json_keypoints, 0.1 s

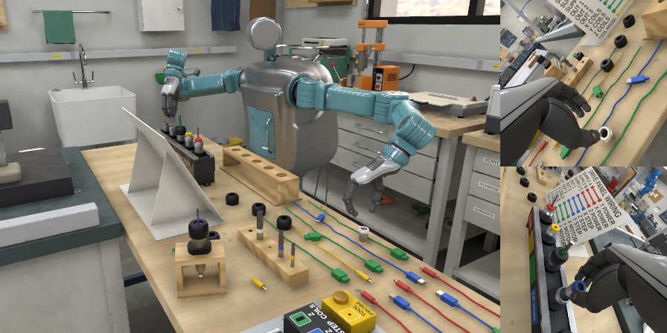R 466 -129 190, 0 0 -100, 71 71 0, 17, tips 15 32 124, 24 63 125, 6 63 125. L 285 714 88, 1 0 -100, -96 29 -1, 34, tips 15 -22 125, 24 -71 125, 6 -72 126. Base. Camera 971 1354 521, -47 -82 -34, -87 50 0
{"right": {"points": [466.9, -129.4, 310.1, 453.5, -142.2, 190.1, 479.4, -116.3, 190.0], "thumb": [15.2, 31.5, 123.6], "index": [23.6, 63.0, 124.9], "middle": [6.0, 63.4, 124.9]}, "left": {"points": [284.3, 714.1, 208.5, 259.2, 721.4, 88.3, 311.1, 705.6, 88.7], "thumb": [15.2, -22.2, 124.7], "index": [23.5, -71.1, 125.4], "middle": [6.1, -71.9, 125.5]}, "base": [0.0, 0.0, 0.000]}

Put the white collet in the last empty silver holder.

{"right": {"points": [467.1, -129.5, 310.2, 458.9, -137.1, 190.2, 474.4, -121.6, 190.2], "thumb": [17.7, 53.4, 115.6], "index": [21.5, 50.1, 120.5], "middle": [5.7, 53.8, 120.9]}, "left": {"points": [284.3, 719.8, 204.5, 258.6, 727.9, 84.4, 311.0, 712.9, 84.6], "thumb": [15.2, -21.8, 125.1], "index": [23.5, -71.3, 125.5], "middle": [6.1, -72.3, 125.3]}}
